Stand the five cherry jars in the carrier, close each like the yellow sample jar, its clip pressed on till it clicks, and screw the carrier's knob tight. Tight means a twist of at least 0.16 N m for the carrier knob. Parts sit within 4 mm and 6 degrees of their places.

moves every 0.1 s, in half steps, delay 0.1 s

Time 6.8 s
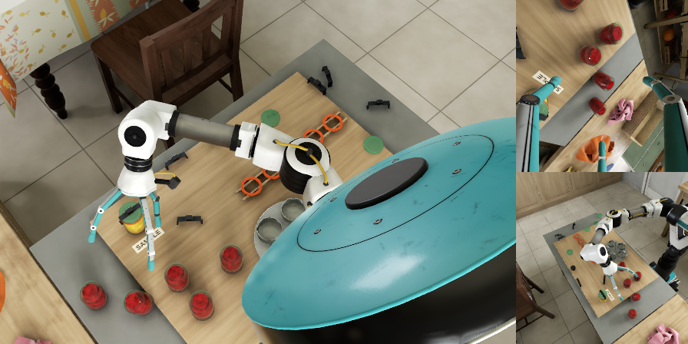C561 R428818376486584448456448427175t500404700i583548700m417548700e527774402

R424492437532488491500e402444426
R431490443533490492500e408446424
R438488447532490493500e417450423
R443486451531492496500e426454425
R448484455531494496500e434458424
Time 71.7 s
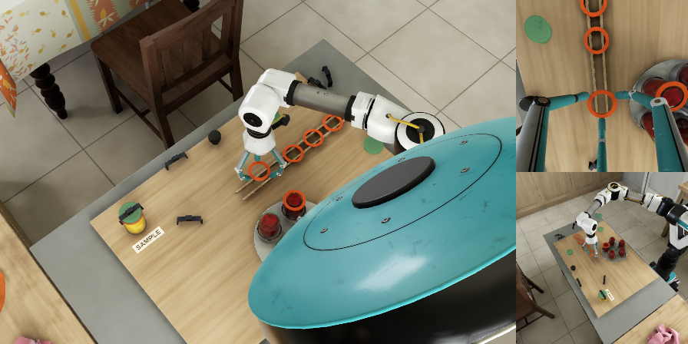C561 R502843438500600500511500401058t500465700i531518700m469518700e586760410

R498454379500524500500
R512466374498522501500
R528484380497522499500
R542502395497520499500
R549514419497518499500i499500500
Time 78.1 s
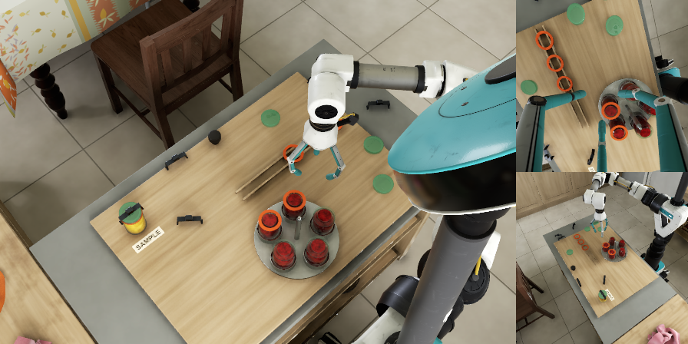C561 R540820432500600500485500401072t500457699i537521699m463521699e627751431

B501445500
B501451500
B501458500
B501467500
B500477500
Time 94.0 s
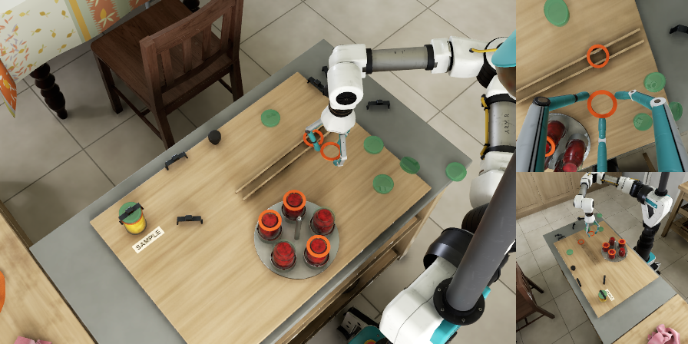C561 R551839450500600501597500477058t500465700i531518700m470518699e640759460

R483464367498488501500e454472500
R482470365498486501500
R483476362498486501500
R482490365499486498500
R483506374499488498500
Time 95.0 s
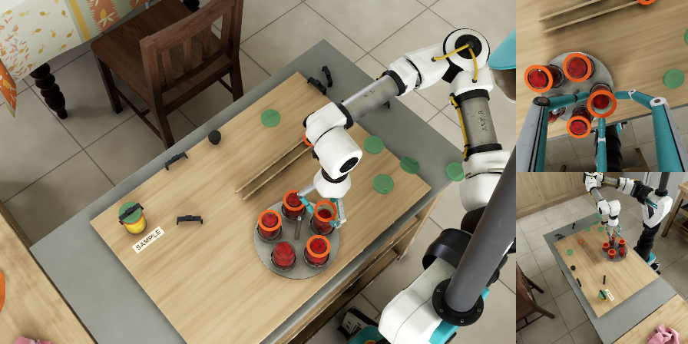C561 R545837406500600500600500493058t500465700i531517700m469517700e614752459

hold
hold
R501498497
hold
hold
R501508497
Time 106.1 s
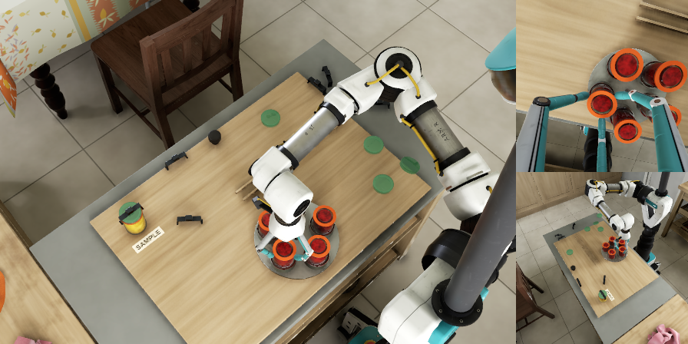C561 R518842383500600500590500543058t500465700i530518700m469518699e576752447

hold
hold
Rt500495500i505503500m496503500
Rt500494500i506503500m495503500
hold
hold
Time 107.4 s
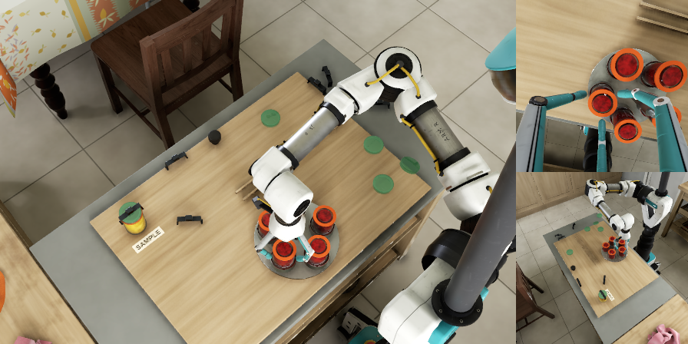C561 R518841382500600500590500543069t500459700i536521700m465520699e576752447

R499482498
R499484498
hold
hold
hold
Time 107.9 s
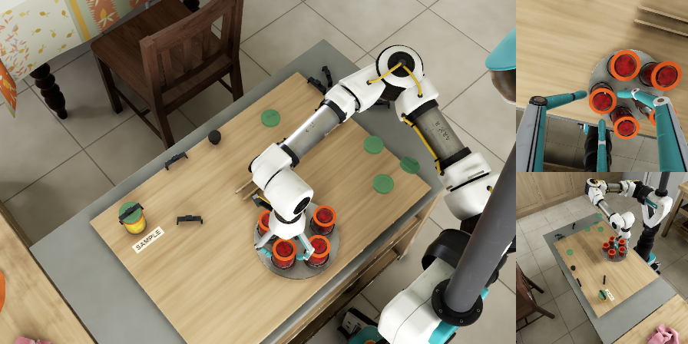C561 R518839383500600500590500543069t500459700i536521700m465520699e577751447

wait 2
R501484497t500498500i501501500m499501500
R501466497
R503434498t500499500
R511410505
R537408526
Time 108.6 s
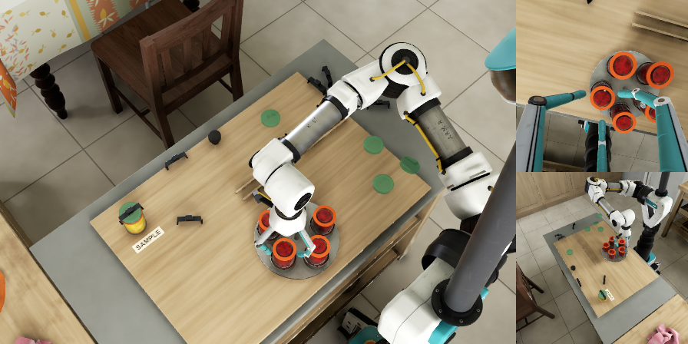C561 R519832383500600500590500543072t500458700i537521700m464521699e578749447

R565420550e596466532
R591452571
R605480581
R610508585
R611524587
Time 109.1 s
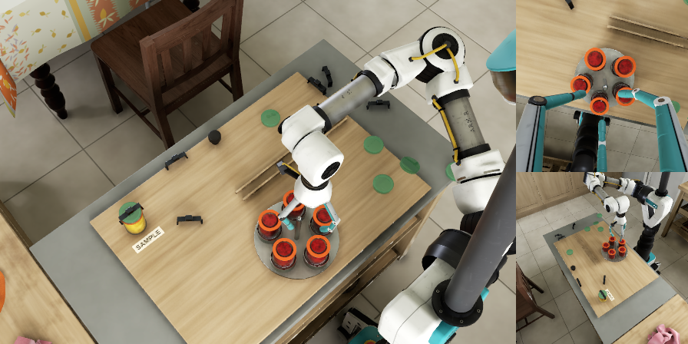C561 R534821395499600500590501543072t500458700i537521700m464521699e597744454

R610534585e655542531
R609540584
R607546580
R605552581
R604556580
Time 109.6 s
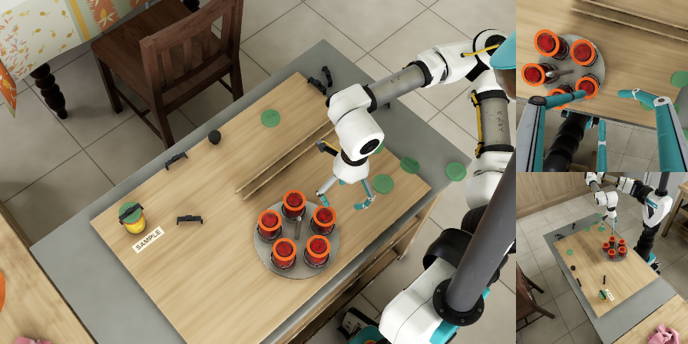C561 R557829413499600499590501543072t500458700i537521700m464521699e629753460

R604560580e657556472
R603564578
R599566576
R593568570
R583566563
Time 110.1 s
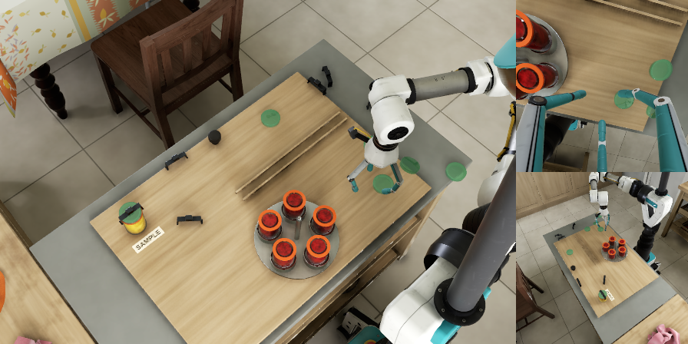C561 R578842430499600499590501543072t500458700i537521700m464521699e661765454

R563556547
R540542531
R520524515
hold
R503502501
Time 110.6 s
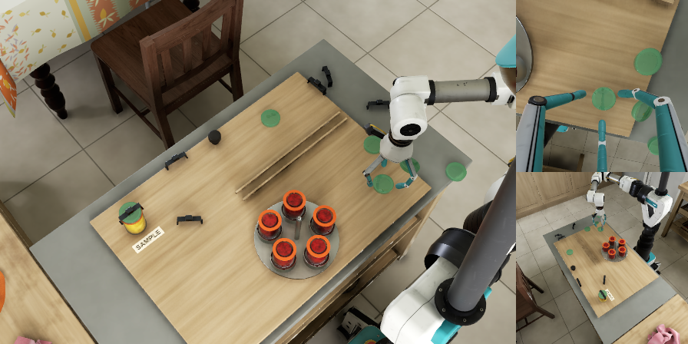C561 R588852438500600499590500543072t500458700i537521700m464521699e676772447

hold
hold
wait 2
R501506497
R501516497
R503532498
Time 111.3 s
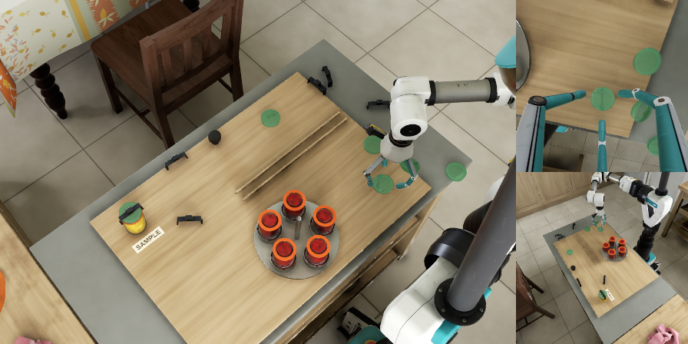C561 R589852439500600500590500543072t500458700i537521700m464521699e677772446

R502540499
R502540499
R501534497
R501520497
R499510496
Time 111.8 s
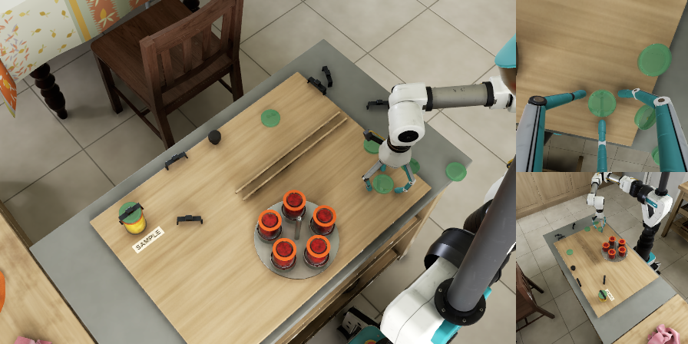C561 R589860439500600500590500543072t500458700i537521700m464521699e676773447

hold
Rm499500500
hold
Ri500499500
R501502497500500500500
hold
Rm499499501
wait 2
Rt500506500i495497500m504497500
Rt500511500i491494500m509494500
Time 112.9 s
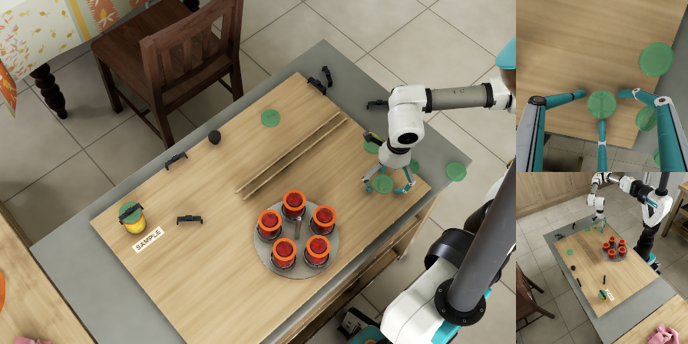C561 R589861439500600500590500543072t500458700i537521699m464521699e676774447

Rt500504500i495497500m505497500
Rt500509498i488493498m513493498
Rt500515497i482490496m519489496
Rt500514497
R498496497i484491496
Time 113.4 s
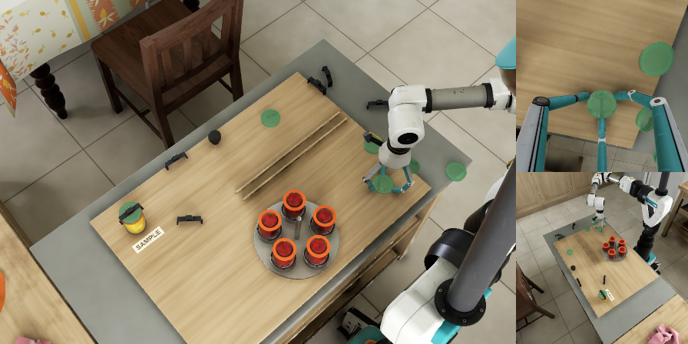C561 R589861439500600500590500543053t500467699i528516699m471517699e676774447

R498484497m517490496
R486466493500504500500
R466442485500508500500
R440430475500512500500e437468532
R416426467500516500500
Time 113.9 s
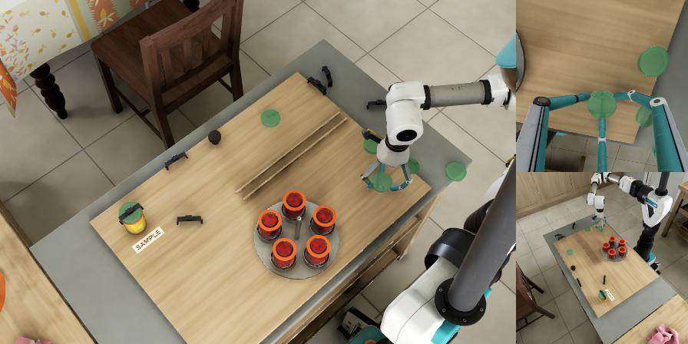C561 R586855438500600500592500540052t500468699i528516699m471517699e674773448

R402430462502518499500
R394436460500520500500
R390440458500520500500
R389446456500520500500e376460530
R386450456500520500500e373460522
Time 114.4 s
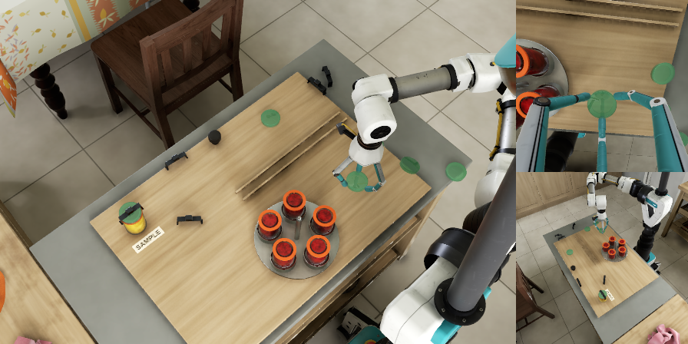C561 R566842431501600500596499528052t500468699i528516699m471517699e652764458

R383454455501520502500e372462514
R382460454501520502500e374464505
R382466454501520502500
R385476454500520500500
R389490456500518500500
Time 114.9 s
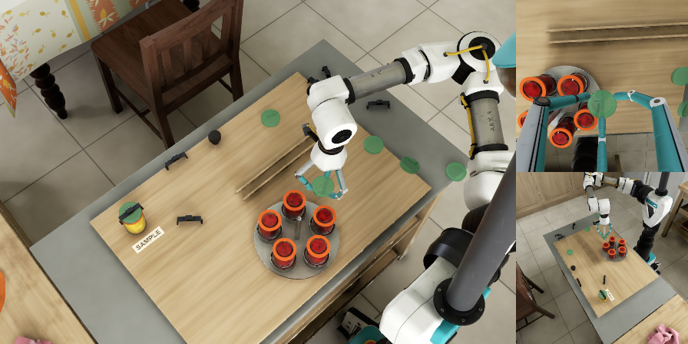C561 R541834422501600501599499514052t500468699i528516699m471517699e623756461

R408502463498516501500
R433512472499512503500
R463514484
R483508492
hold
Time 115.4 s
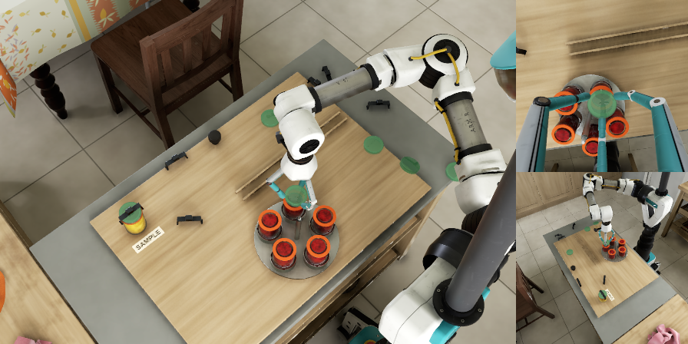C561 R526835417501600500600499504052t500468699i528516699m471517699e604755458

hold
hold
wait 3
R501508497
R501516497
R501524497
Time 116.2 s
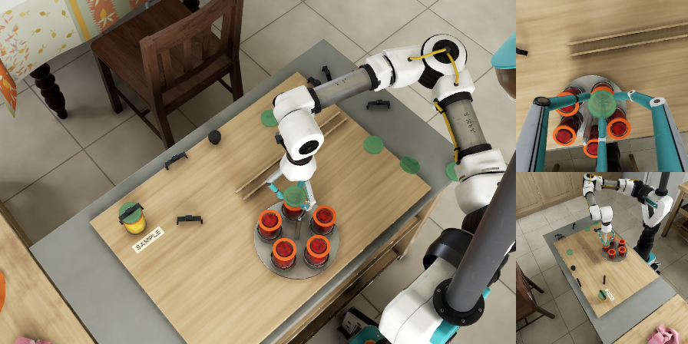C561 R525836417500600500600500504052t500468699i528516699m471517699e603755458

R501524497
R499518496
hold
hold
hold
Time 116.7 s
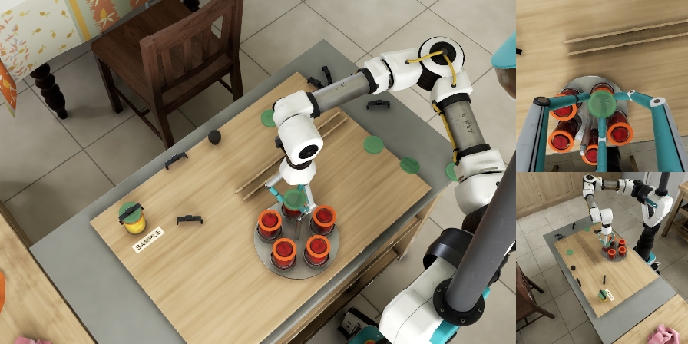C561 R525840417500600500600500504052t500468699i528516699m472517699e603758459

R501498497t500509499i487494498m513492497
R501496497t500503499i496498499m504497499
R501492497t500499500i501500500m499500500
R501488497t500499500i501500500m499501500
R499476498t500498500i501501500m499501500e506482498
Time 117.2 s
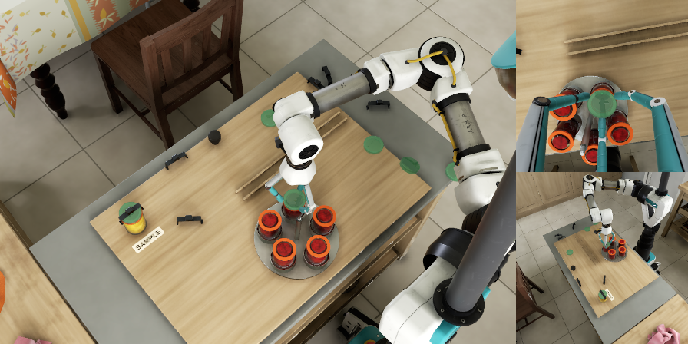C561 R526840417500600500600500504055t500466699i529517699m470517699e603758459

R499458498t500498500i502501500m498501500e505478497
R499428498t500495500i505503500m495503500e508466494
R501404497t500494500i506503500m494503500e509458492
R501406497i504503500
R501424494
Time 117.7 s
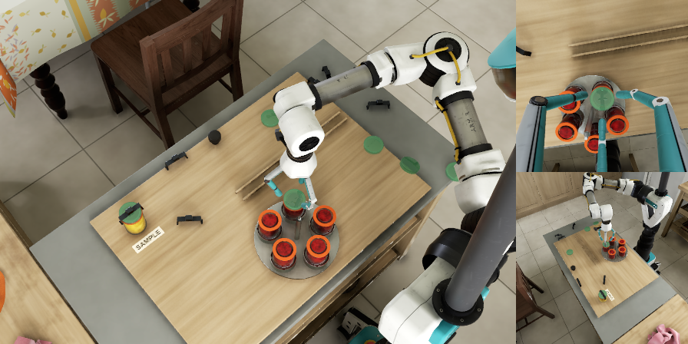C561 R525830417500600500600500504067t500461699i534519699m465520699e604752458

R499454496t500499501
Rt500499501
hold
Ri501500501
hold
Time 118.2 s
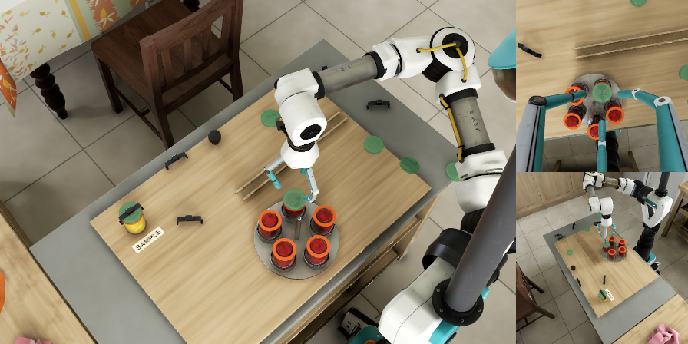C561 R525820417500600500600500504071t500458700i536521699m464521699e604748457

R501498497
B500496500
B499484500
B498471499
B498466499
B499473500
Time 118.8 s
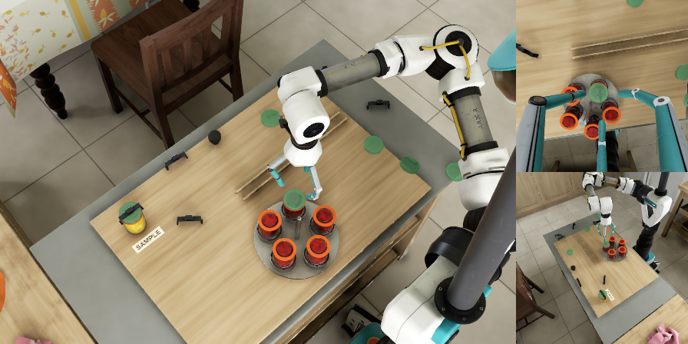C561 R529820419501600501600499504072t500458700i537521700m464521699e610748461

hold
hold
hold
hold
hold
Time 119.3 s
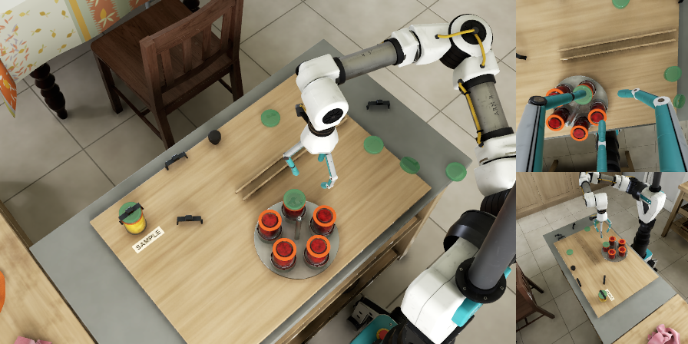C561 R536820425500600500600500504072t500458700i537521700m464521699e613747464

hold
R517494508499498503500 B500500500
R528492510499494503500
R553496518500488507500
R579506529499482510500
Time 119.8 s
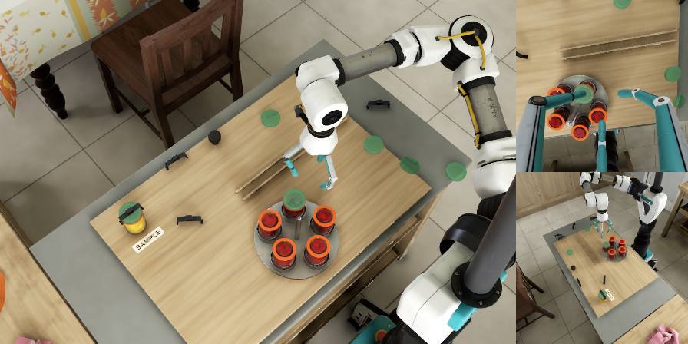C561 R537820425499600500600501505072t500458700i537521700m464521699e616748465

R604518541499476513500
R616526547497474514500
R622532549497472514500e682556496
R623538547496472515500
R623540547496470515500
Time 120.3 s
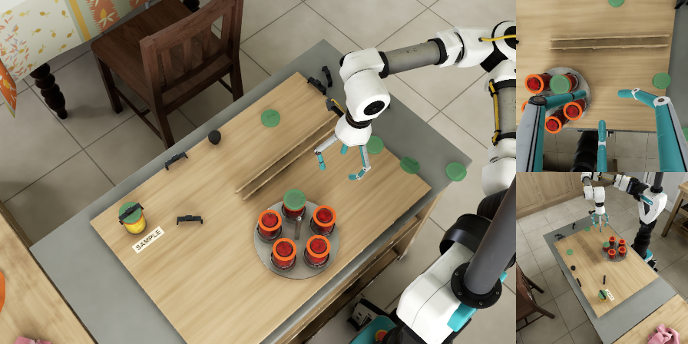C561 R556824433490600498597510521072t500458700i537521700m464521699e645756468

R622544549494470513500
R619546548494472513500
R619548548494472513500
R619550548494472513500
R619552548493470512500
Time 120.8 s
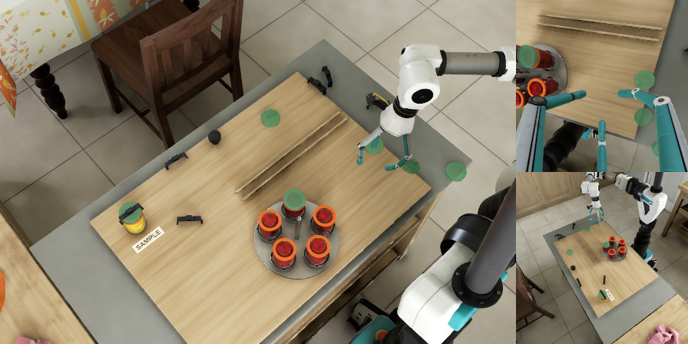C561 R581833444480598491589522540072t500458700i537521700m464521699e683769456

R616554547492470513500
R613558547492472513500
R605560545492474513500e577522417
R594560540493474512500e556518433
R571550530494480509500e536512457
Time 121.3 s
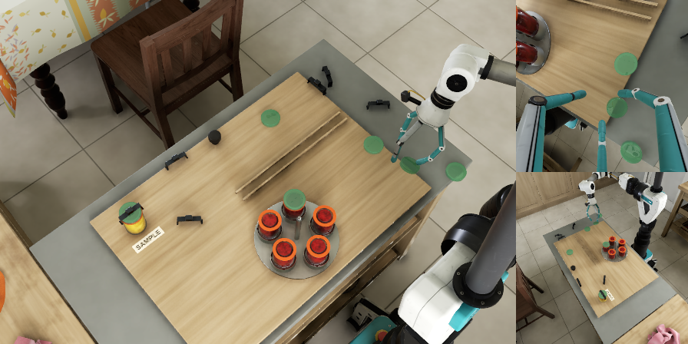C561 R604845453474595481577533555072t500458700i537521700m464521699e706776436

R549538520496486505500e521506474
Re509504489
R511510502500496500500
hold
hold
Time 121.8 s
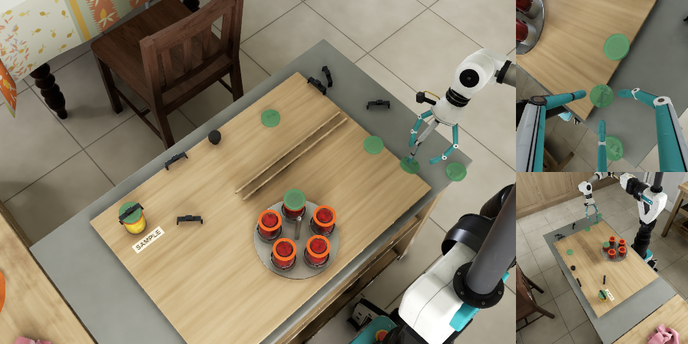C561 R614852457472593475569538561072t500458700i537521700m464521699e711778430

hold
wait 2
R494504494
R489514491
R484528487
R480536485499500503500
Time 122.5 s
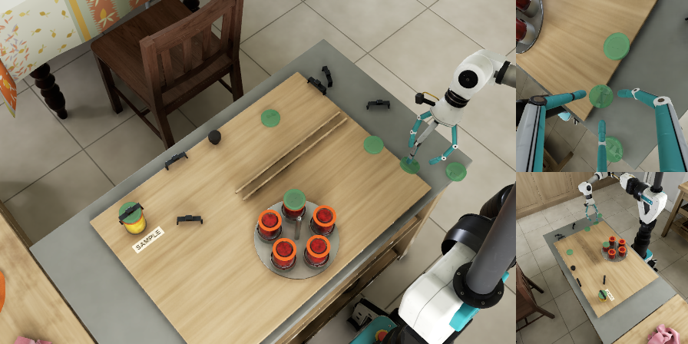C561 R614853457472593475569537562072t500458700i537521700m464521699e711778431

R483536485
R488530486
R493518490
hold
hold
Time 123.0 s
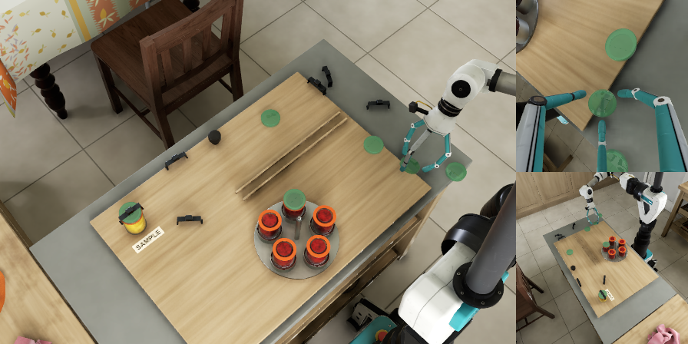C561 R610860455471592474569538561072t500458700i537521700m464521699e709778433

hold
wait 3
Rt500506500i495497500m504497501
Rt500511500i490494500m509494501
Rt500504499i495497499m505497499
Rt500509498i489494497m511494497
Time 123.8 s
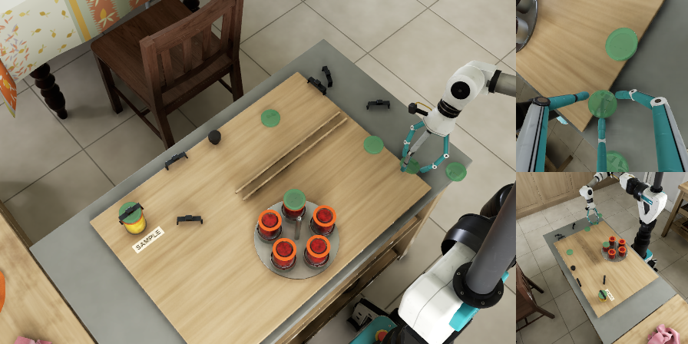C561 R610861454471592475569538562056t500466700i530517700m469517700e709778433

Rt500512497i483491495m517491495
Rt500514497i482490495m518490496
R499490498
R498478497t500512498
R484464484502500499500
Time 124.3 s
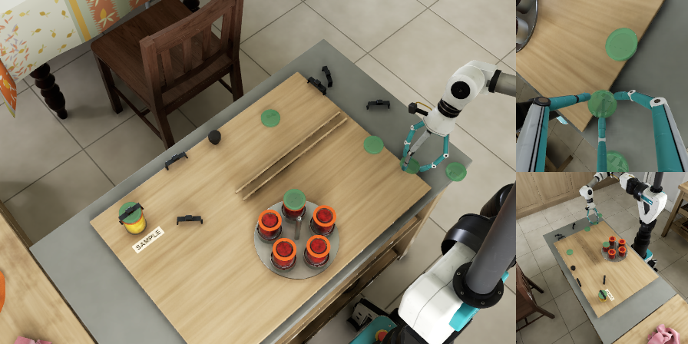C561 R610860455471592475569538561052t500468698i529516699m471517699e709778433

R461452459504500495500
R436446437507498493500
R418444418509498489500
R410446409509498489500
R406448402509498489500
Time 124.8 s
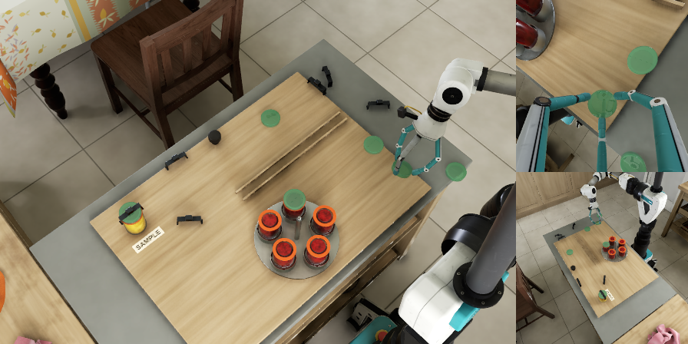C561 R600851445476595478570533563052t500468699i529516699m471517699e705777438

R404452400509496489500e393474591
R403454399511496491500e374464592
R403456401511496491500e353454589
R404458400511496491500e333450581
R403460399509498489500e316442570
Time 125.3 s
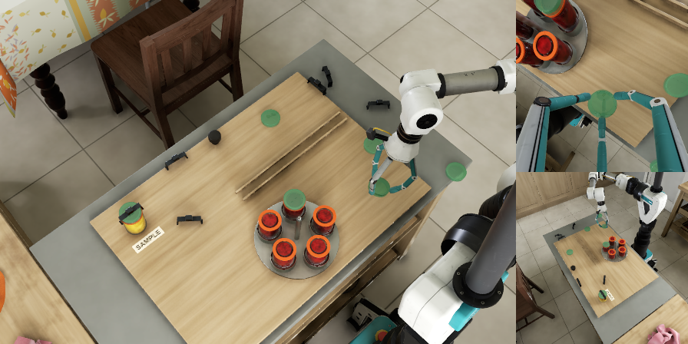C561 R580842426484598485571522567052t500468699i529516699m471517699e681771457

R402462397509498489500
R401464398511498491500
R399466396511496491500
R401472395511496491500e290444489
R401476395511496491500e300446470
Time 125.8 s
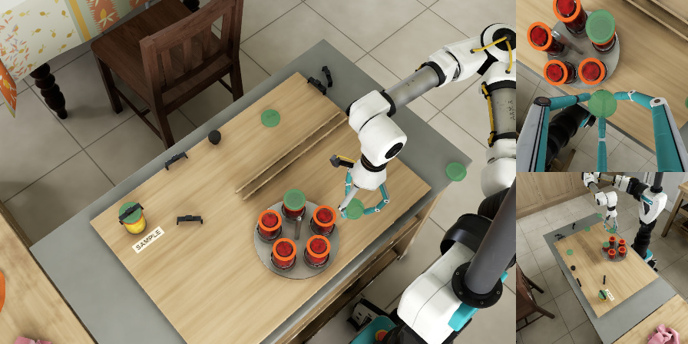C561 R560835406492599492571511570052t500468699i529516699m471517699e637758469

R402484397509498492500e312454453
R408492403509498492500
R423504417507498493500
R446512440507498496500
R468512463
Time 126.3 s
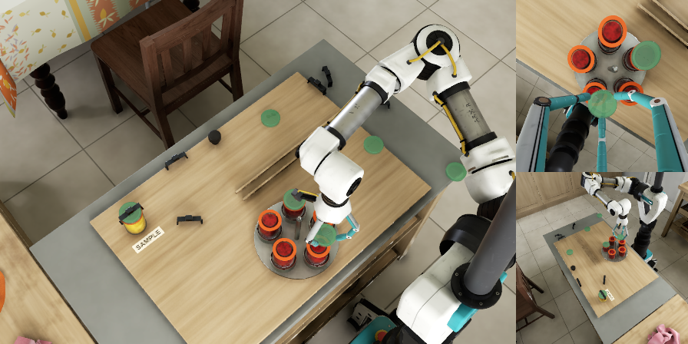C561 R542833387499600499570501572052t500468699i529516699m471517699e597748459

R485508481
hold
hold
hold
R501498497
hold
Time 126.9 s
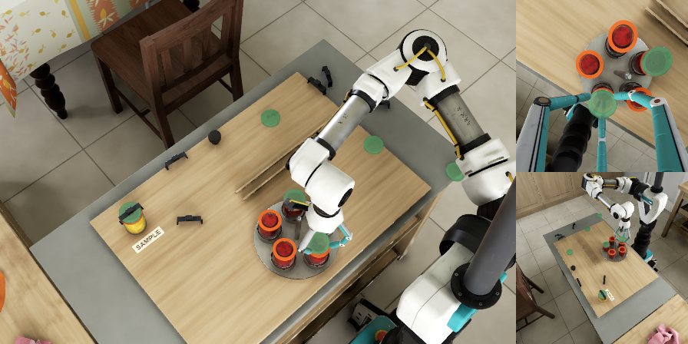C561 R539835385500600500569500572052t500468699i529516699m471517699e590749456

hold
R501508497
R501516494
R501524494
R501524494
R501518497502500499500
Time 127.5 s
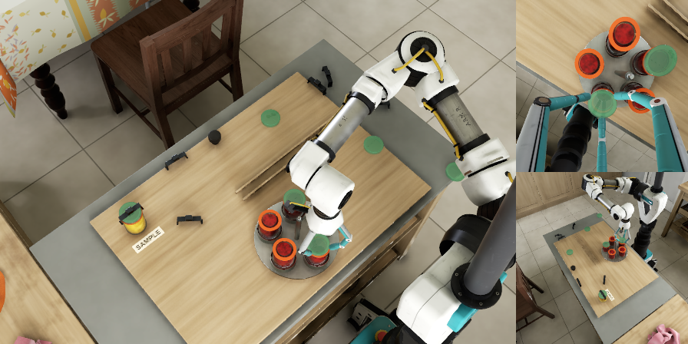C561 R539838384500600500569500572052t500468699i529516699m471517699e589750456

Ri482491496
hold
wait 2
Rt500506499i491495498m509495498
R501496497t500501500i501500500m501500500
R501494497t500499500m499501500
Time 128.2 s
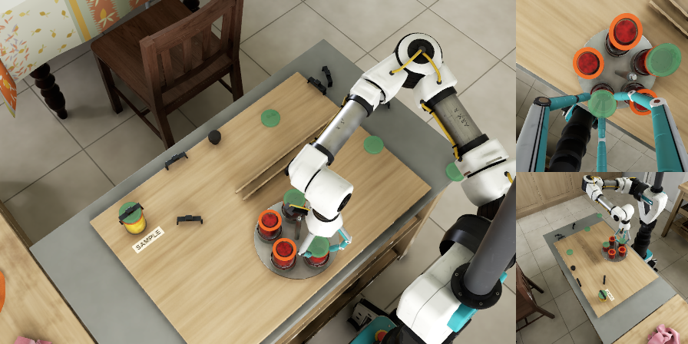C561 R539840384500600500569500572053t500468699i528517699m471516699e588751456

R501490497t500498500i501501500m499501500
R502480499t500498500i501501500m498500500
R508470502t500497500i502501500m498501500
R533464517t500493500i506503500m495503500
R561464536t500493500e583482534
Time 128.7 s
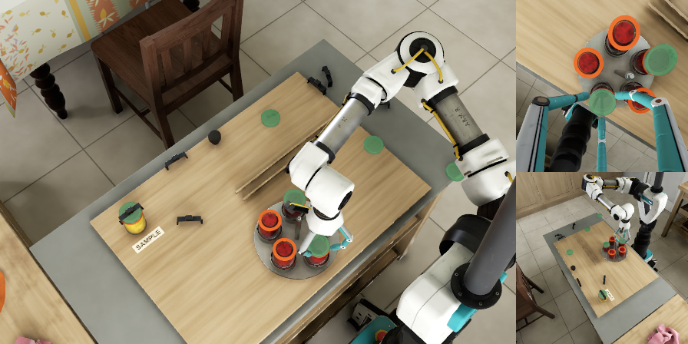C561 R540837385500600500570500572059t500465699i531518699m468518699e589750456

R590470555
R607480566m498501500
R614490570
R617498571e669524541
R618504572e679532530
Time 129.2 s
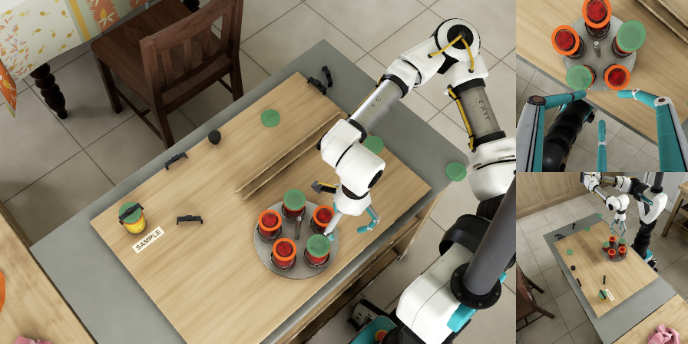C561 R557832396499600500569500572071t500458699i536521699m464521699e612748464

R619506570e684538516
R619510570e690544500
R617512571e698548483
R617514571
R616516569
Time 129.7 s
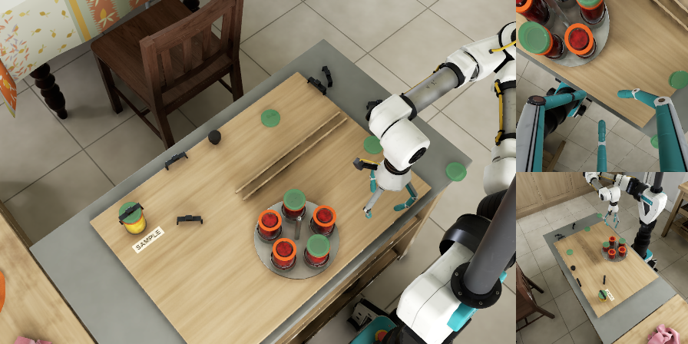C561 R581834411499600500569500572071t500458699i536521699m463521699e650756467

R616518569
R616520569
R616524569
R616526569
R614530570
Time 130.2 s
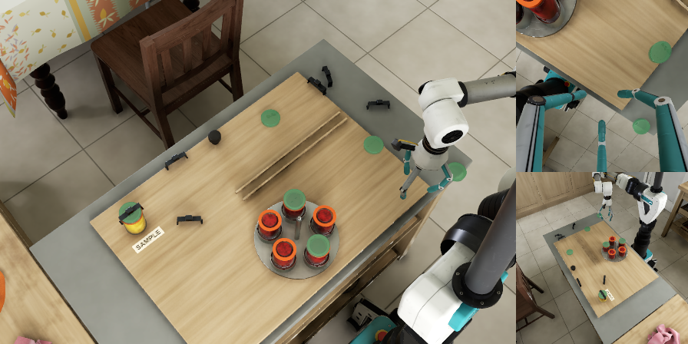C561 R606838426499600500569501572071t500458699i536521699m463521699e691770451

R614532570
R613536569
R612542567
R604548562e564548383
R593552556e545544402
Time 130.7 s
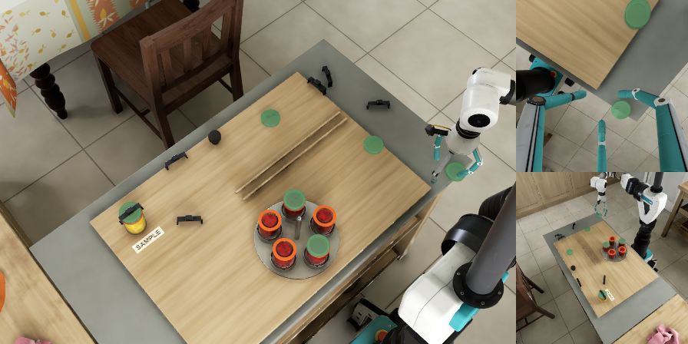C561 R629845441499600500569501572071t500458699i536521699m463521699e716781423

R568546541e530532429
R544536526e519514456
R522522512e510504476
Re506502487
hold
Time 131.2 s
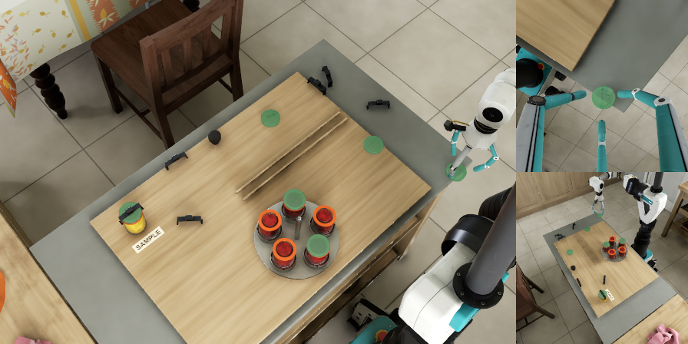C561 R643854450500600500569500572071t500458699i536521699m463521699e722787409

R501498497
hold
hold
hold
R499506498
R496516498
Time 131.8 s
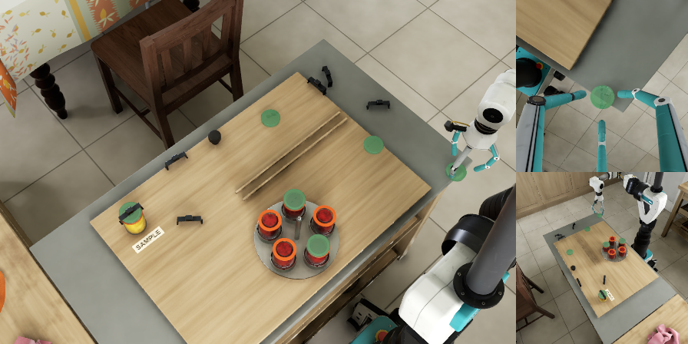C561 R644855450500600500569500572071t500458699i536521699m463521699e722787408

R496530498
R496540498e501502502
R498540497e502502499
R499532498500500500500e502504499
R499518498
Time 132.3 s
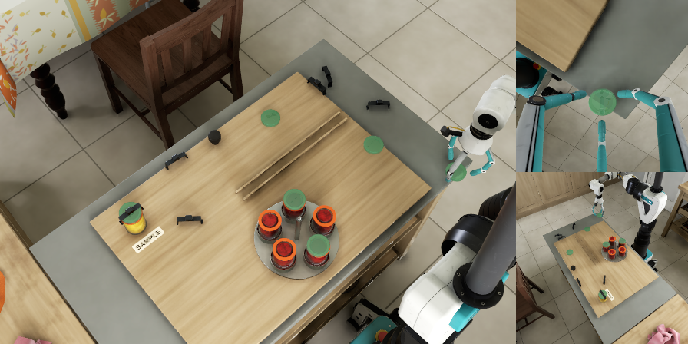C561 R643862450500600500569500572071t500458699i536521699m463521699e722786409

R499508498
hold
Rt500499501
Ri501500501
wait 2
Rt500503500i498499500m502499500
Rt500509500i493496500m507496500
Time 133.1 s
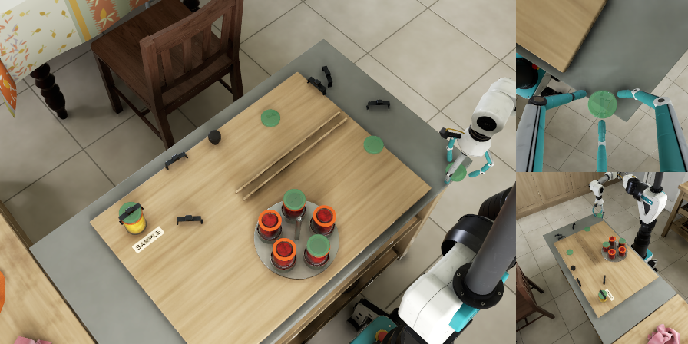C561 R643864450500600500569500572071t500458700i536521699m463521699e722786409

Rt500501500i498499500m501499500
Rt500507499i491494499m508495499
Rt500512498i484491497m515492497
Rt500515497i481489496m518490496
R501496497m516492496
